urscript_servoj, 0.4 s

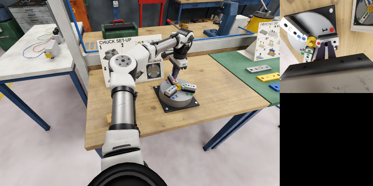R joints 2 101 94 65 -102 -91 -160, 769 -362 126, 0 0 -100, 100 6 0, 11. Torso joints 635. Base. Head -14 46. Camera 248 -19 578, 68 -17 -72, -24 -97 0
servoj([0.0324, 1.7675, 1.6386, 1.1259, -1.7800, -1.5938, -2.7857])
rq_move(231)
set_torso([0.635])
set_base([0.000, 0.000, 0.0000])
set_head([-0.2428, 0.8018])

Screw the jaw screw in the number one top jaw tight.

servoj([0.0327, 1.7482, 1.6068, 1.1249, -1.7480, -1.6156, -1.9035])
rq_move(255)
set_base([0.000, 0.000, -0.0001])
